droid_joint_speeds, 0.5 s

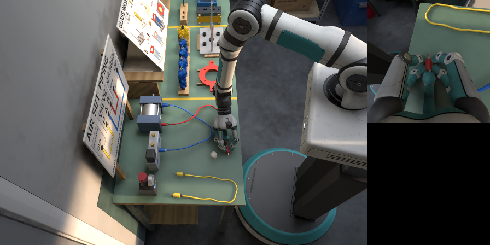R joints 12 75 102 -126 -52 147, 390 92 17, -29 71 -64, 74 -26 -62, 24, tips 0 -24 147, 23 -7 147, 9 11 148, 13 -17 93, -13 -5 148. Torso joints 859. Base. Camera 355 636 1150, 20 -47 -86, -96 -29 -6

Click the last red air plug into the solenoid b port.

[0.06, -0.28, 0.33, 0.32, 0.04, -0.04, 0.94, 0.000, 0.000, 0.000, 0.000, 0.000, 0.000, 0.000, 0.000, 0.000, 0.000, 0.000, 0.000, 0.000, 0.000, 0.000, 0.000, 0.000, 0.000, 0.000]
